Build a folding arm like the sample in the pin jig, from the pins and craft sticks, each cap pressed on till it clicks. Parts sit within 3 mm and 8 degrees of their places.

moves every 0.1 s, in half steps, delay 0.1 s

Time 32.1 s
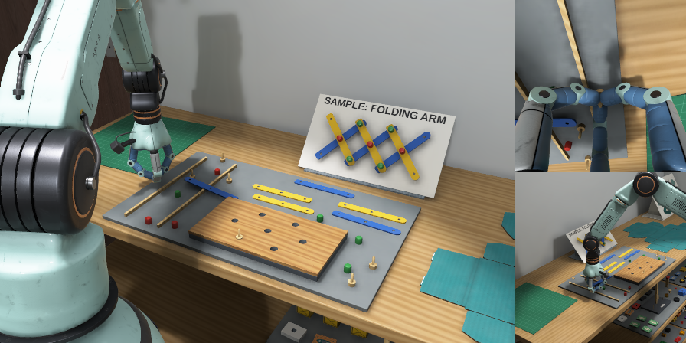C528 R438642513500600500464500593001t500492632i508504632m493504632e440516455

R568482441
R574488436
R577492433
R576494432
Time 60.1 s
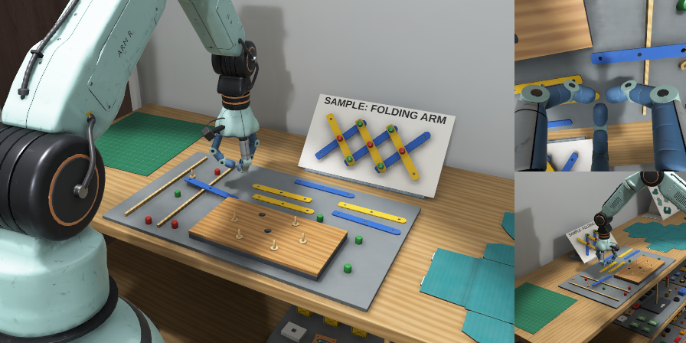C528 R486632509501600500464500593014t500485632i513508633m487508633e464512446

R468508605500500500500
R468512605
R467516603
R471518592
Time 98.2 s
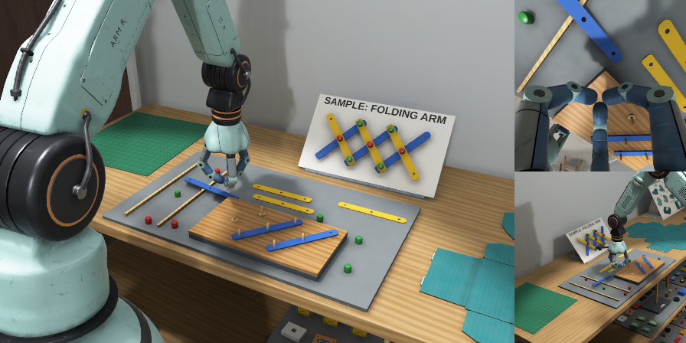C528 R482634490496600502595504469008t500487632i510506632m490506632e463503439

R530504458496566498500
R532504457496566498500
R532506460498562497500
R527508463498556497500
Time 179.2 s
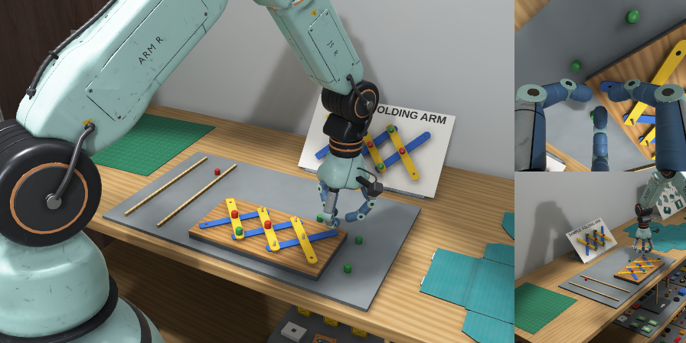C528 R539637458499600500400499504022t500481633i516509632m484509632e492511424

R532518498
R514510499500502500500
R504504499500502500500
hold
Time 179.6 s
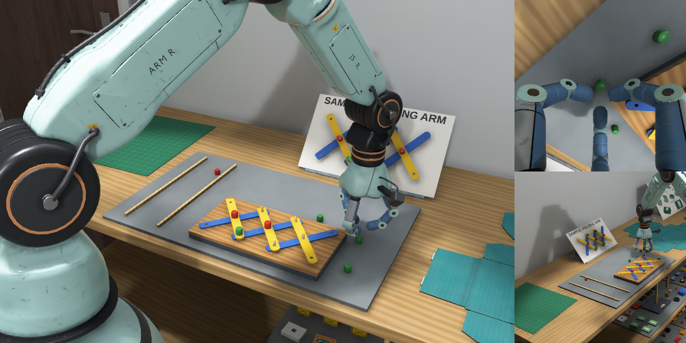C528 R547641458499600500400499508022t500481633i516509632m484509632e497516424

hold
R500514500
R500528500
R500530500
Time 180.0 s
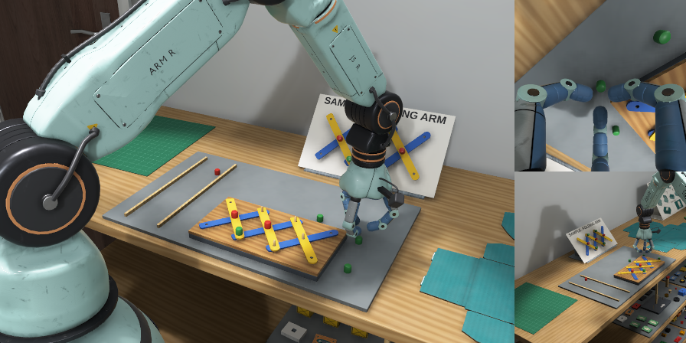C528 R548642457500600500400500509022t500481633i516509632m484509632e498517425

R499526498
R500518500
R500512500
hold
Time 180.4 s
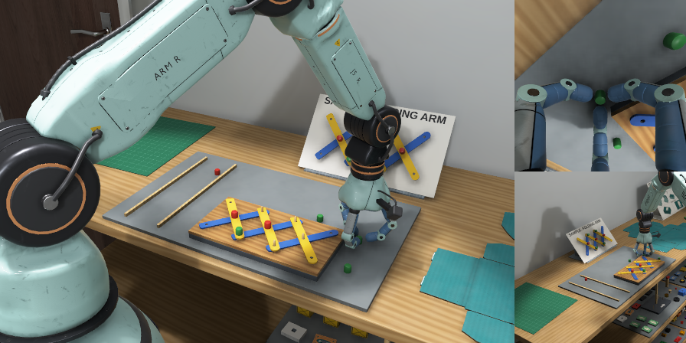C528 R548648457500600500400500509022t500481633i516509632m484509632e499520426

hold
hold
Rt500505500i496498501m504498501
hold
Rt500505500i495498500m504498500
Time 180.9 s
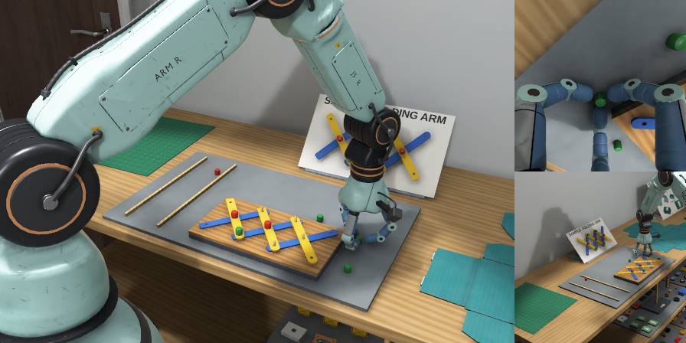C528 R548648457500600500400500509020t500483633i516509633m484509632e500521426

Rt500504500i495497500m505497500
Rt500504500i495497500m505497500
Rt500500499i498499498m502499498
Rt500502497i495497495m504497495
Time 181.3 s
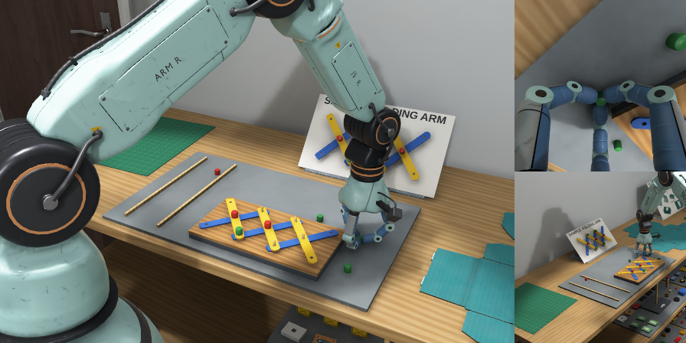C528 R548648457500600500400500509010t500488633i511506634m488507634e499521426

Rt500505496i492496493m507496494
R500496500t500506496i492496494m508496495
R500488500t500505497
R498478501
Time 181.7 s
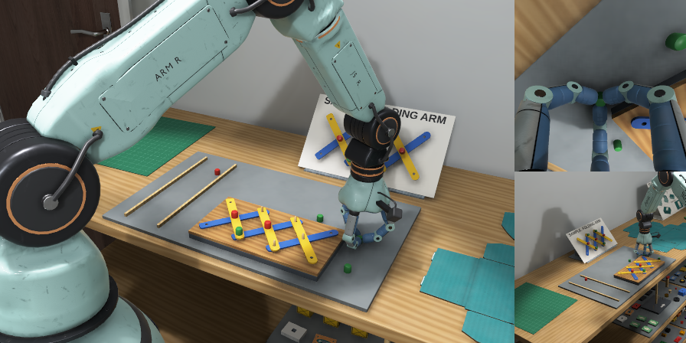C528 R548648457500600500400500509009t500488632i511506632m489506632e499521426

R494468502500498500500
R475460507500492500500
R447456517500484500500
R423460525500478500500
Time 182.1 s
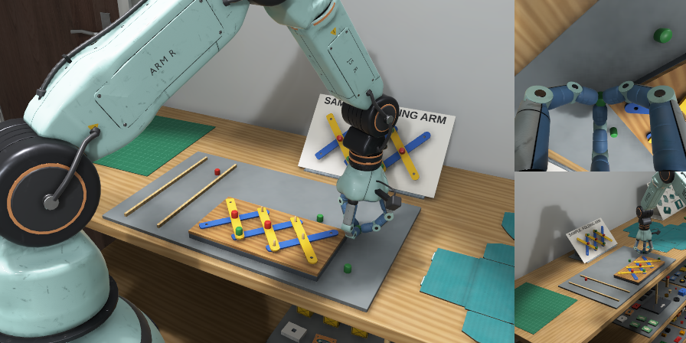C528 R545641458500600500400500506009t500488632i511506632m489506632e496516425

R408472529498474501500
R407486528498474501500
R416498526500476500500
R437506520500482500500
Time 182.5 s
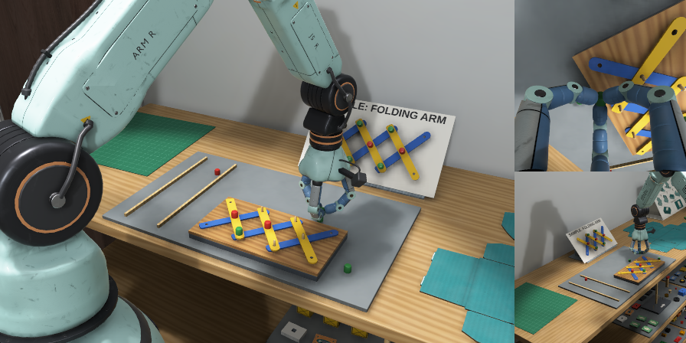C528 R527635464500600500401500488009t500488632i511506632m489506632e485506427

R459512512498488501500
R479512506500492503500
hold
R500502500
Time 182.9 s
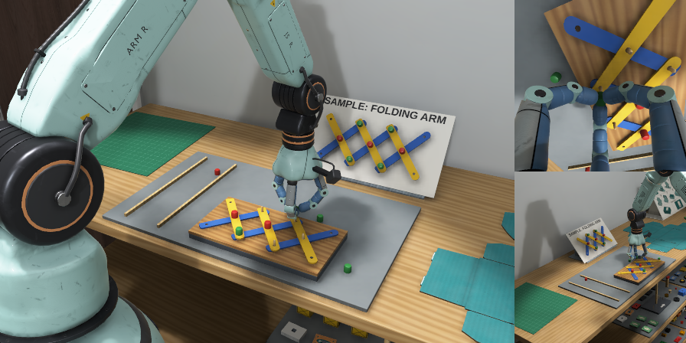C528 R517637467500600499403500478009t500488632i511506632m489506632e481505430

hold
hold
R500504500
R502506499
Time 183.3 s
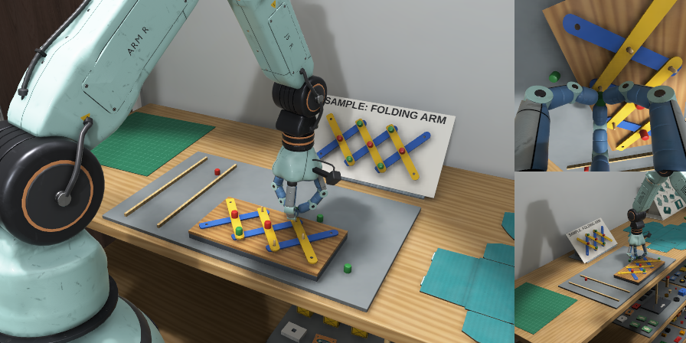C528 R517638467500600500403500477009t500488632i511506632m489506632e481506430

R502508499
R500510500
R500512500
R500514500
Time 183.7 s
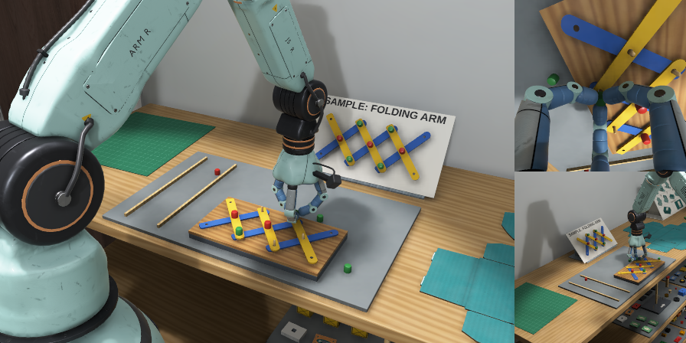C528 R517639467500600500403499477009t500488632i511506632m489506632e482507430

R500510500
R500506500
hold
hold
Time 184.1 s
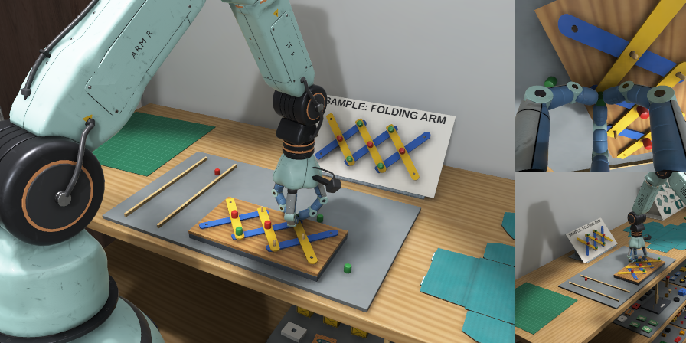C528 R517641467500600500403500477009t500488632i511506632m489506632e482508431

hold
Rt500511493i484491487m516492487
R500504500t500519485i475486474m525486474
R500508500t500524478i470483463m530484463
R500516500m530483463
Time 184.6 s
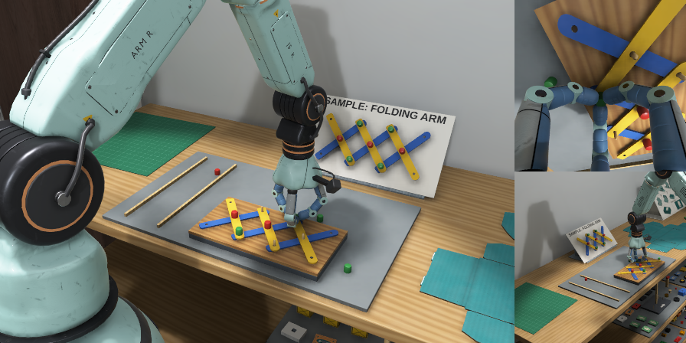C528 R517642467500600500403500477008t500489631i511506632m489506632e482508431

R500522500
R499528498
R499528498
hold
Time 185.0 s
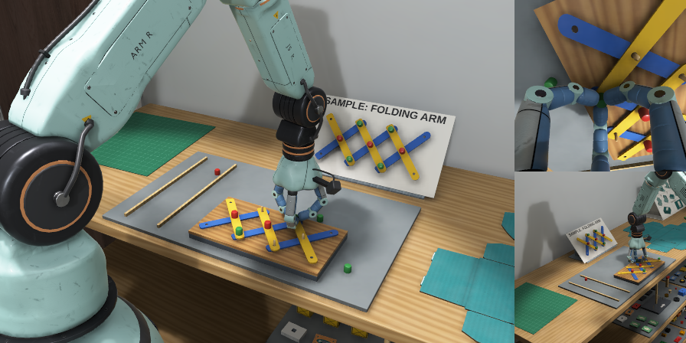C528 R517642467500600500403500477009t500489630i511507631m488507631e483509432

R499518498
R499510498
R499502498
R500494500
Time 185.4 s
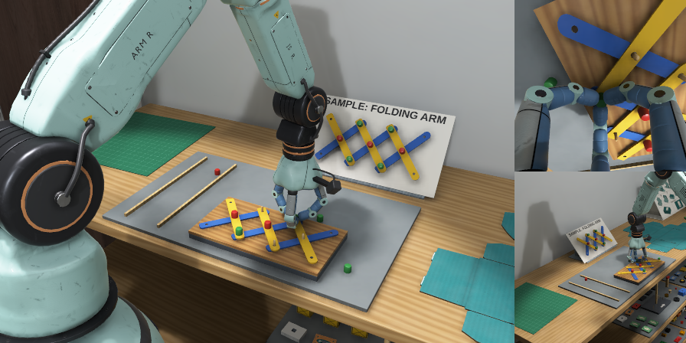C528 R517642467500600500403500477008t500489631i511507632m489507632e483509431

R500494500
hold
hold
hold
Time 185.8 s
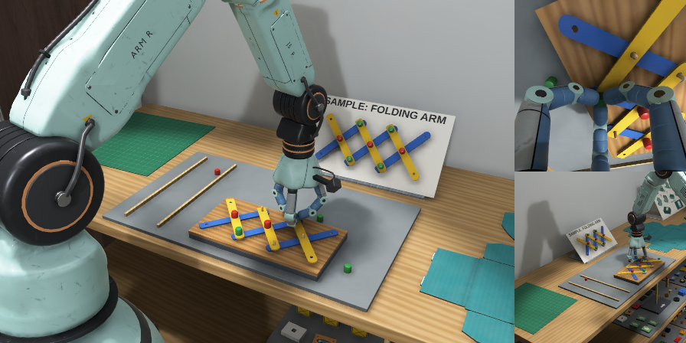C528 R517641467500600500403500477008t500489631i510507632m489507632e482508431

R500502500t500513490i481489484m519489484
R500504500t500499500i499500500m501500500
R500504500t500498500i501501500m499501500
Rt500496500i503502500m496502500
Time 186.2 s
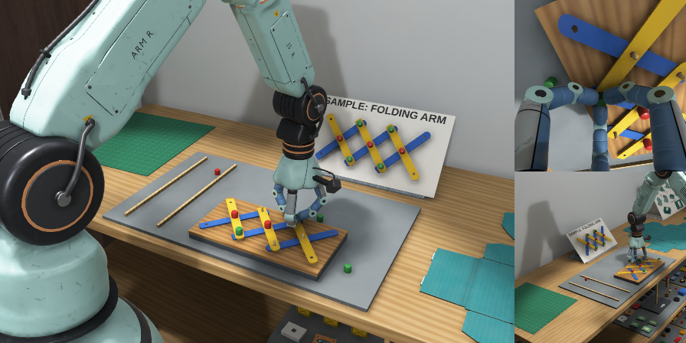C528 R517642467500600500403500477009t500488632i511507633m489507632e482508431

R500498500t500494500i505503500m495503500
R500494500t500494500i505502500
R500482500t500497501i503501500m498501500
R502472496500504500500i501500500
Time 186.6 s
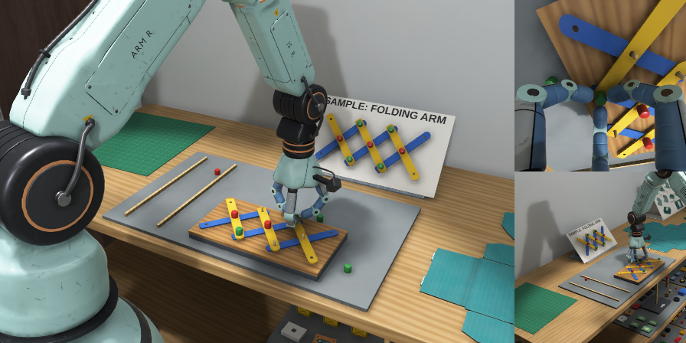C528 R517641467500600500403499477021t500482632i516509632m484509632e482508431

R517470474500518500500
R536476449500532500500
R549488433500542500500
R554498424499548498500
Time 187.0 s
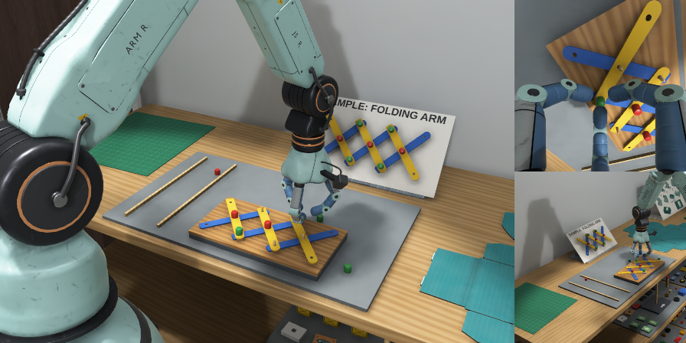C528 R522635460500600500400500494021t500482633i516509632m484509632e482504426

R556506422499550498500
R554514424500550500500
R547518434500544500500
R537520447499534498500
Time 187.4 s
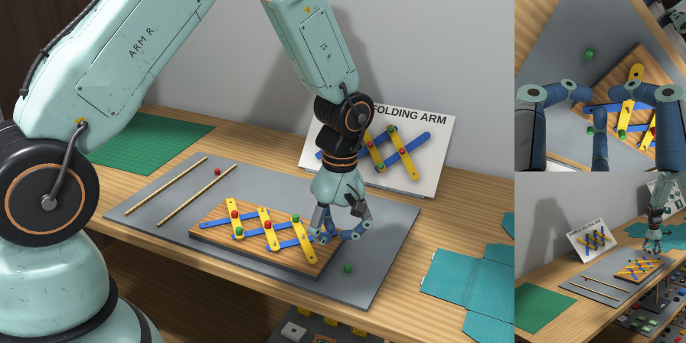C528 R534637443500600501405499531021t500482633i516509632m484509632e489504418

R525520464499522498500
R514518479499512498500
R505510491500506500500
R502504499500502500500
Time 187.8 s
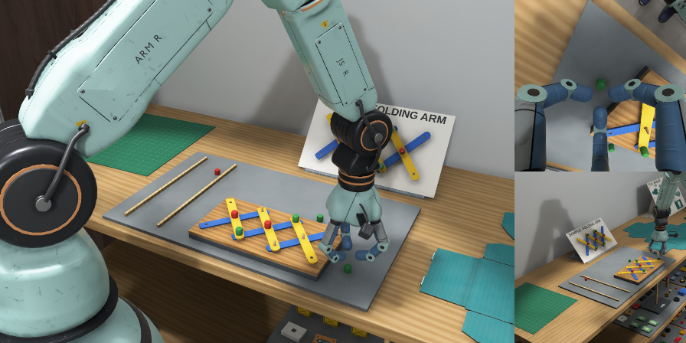C528 R539641436500600500411500545021t500482633i516509632m484509632e494506415

hold
hold
R498514501
R497528500
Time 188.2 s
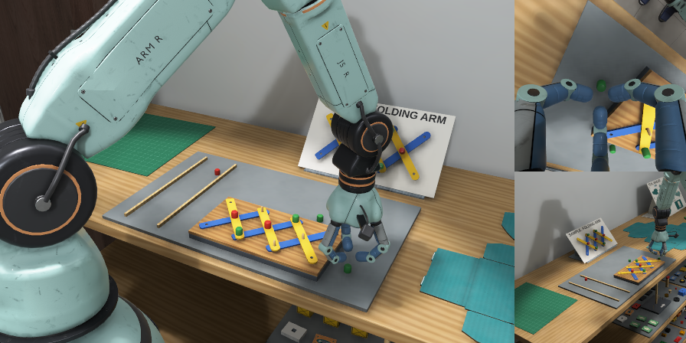C528 R539641436500600500411500546021t500482633i516509632m484509632e495507415

R499530498
R500524500
R500518500
R499512498
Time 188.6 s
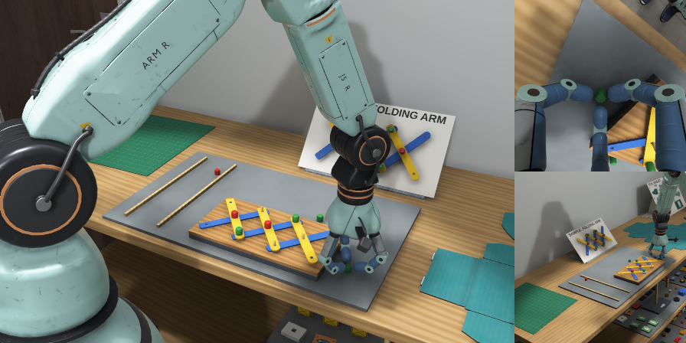C528 R539647436500600500411500546021t500482633i516509632m484509632e497510417

R500506500
hold
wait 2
Rt500505500i496498500m504498500
hold
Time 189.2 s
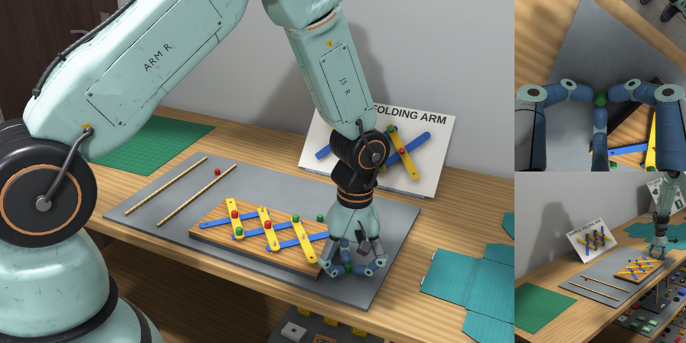C528 R539648436500600500411500546021t500482633i516509632m484509632e498511417

Rt500505500i496498500m504498500
Rt500504500i496497500m504498500
Rt500504500i496497500m504498500
Rt500500499i499499499m501499499
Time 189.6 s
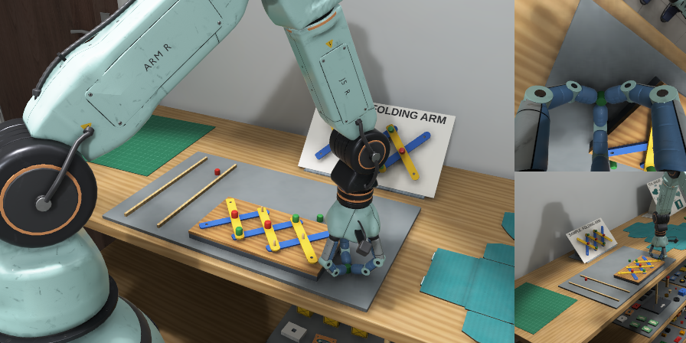C528 R539648436500600500411500546011t500488633i512507633m488507633e498511417

Rt500502497i496498496m504497496
Rt500504496i493496494m507496494
R500496500t500505497
R500488500
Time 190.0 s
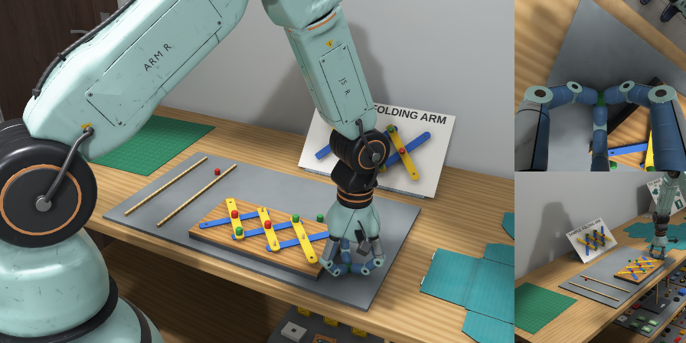C528 R539648436500600500411500546009t500488632i511506632m489506632e498511417

R494480502
R484472505498504501500
R463466511498508501500
R439462520500512500500
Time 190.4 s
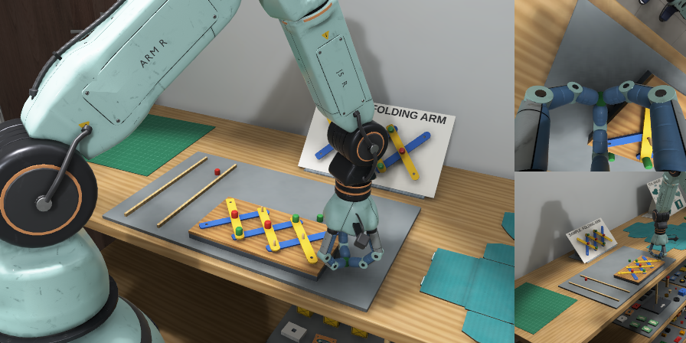C528 R537644436500600500412500547009t500489632i511506632m489506631e496508416

R420462528500516500500
R408470529500518500500
R408482529500518500500
R417492527498518501500
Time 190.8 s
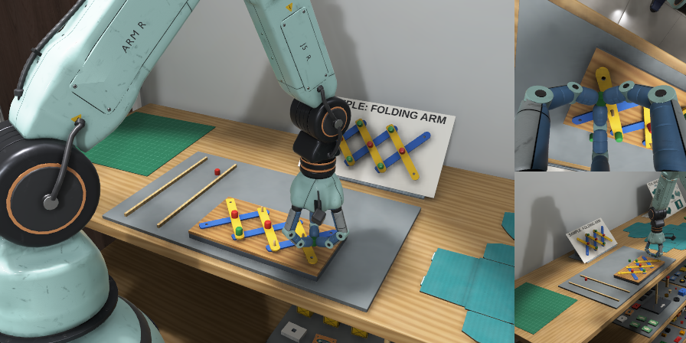C528 R521637442501600500417501556009t500489632i511506632m489506631e484499418

R436502523500514503500
R460510514501508502500
R479510506
R492506503
